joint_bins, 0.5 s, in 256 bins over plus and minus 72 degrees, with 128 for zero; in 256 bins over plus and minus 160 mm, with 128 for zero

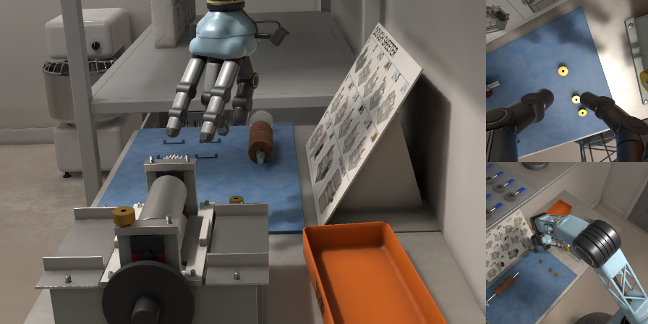R joints -16 38 -20 101 18 44 99, 732 10 173, 0 0 -100, -37 -93 0, 35, tips 0 -30 176, 30 124 157, 0 28 178, -30 124 157. Torso joints 540. Camera 892 -1083 503, -12 93 -35, 99 12 -4

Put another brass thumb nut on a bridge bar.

137 140 141 129 123 112 93 59 128 128 128 128 128 128 128 128 128 128 128 128 128
